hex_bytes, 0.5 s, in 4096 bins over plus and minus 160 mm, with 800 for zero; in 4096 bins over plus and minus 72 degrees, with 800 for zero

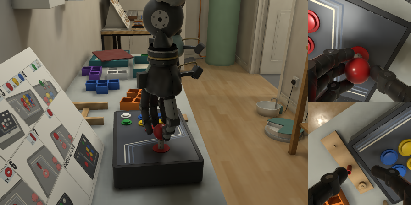R 41 277 781, 1 100 0, -41 0 -91, 30, tips 0 -25 145, 23 103 129, 0 23 147, -23 103 129. L 15 298 568, 0 100 0, 41 0 -91, 29, tips 0 22 144, 23 -16 145, 0 -25 147, -23 -14 145. Base. Camera 404, 0 38 92, 100 1 0

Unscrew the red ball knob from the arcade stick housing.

800800800800800800C268008008008008008008008008008008008008128007F58038003FCE31800800800800800800800800800800800800800800800
